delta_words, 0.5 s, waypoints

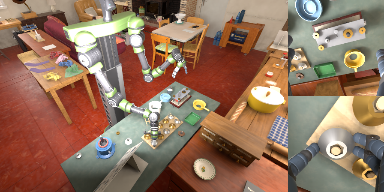R 51 1080 667, 0 100 0, 3 0 100, 51, tips 0 -34 146, 12 35 147, -12 33 147. L 326 808 1228, 0 100 0, 91 0 41, 126, tips 0 75 145, 12 -74 147, -12 -74 147. Base. Camera 1875, -2 66 75, 100 3 0

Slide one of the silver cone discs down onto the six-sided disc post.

R left 24 up 71 near 3 cw 2 close 15t500504499i500495500m500498500 L right 0 tipaway 0 B500500500
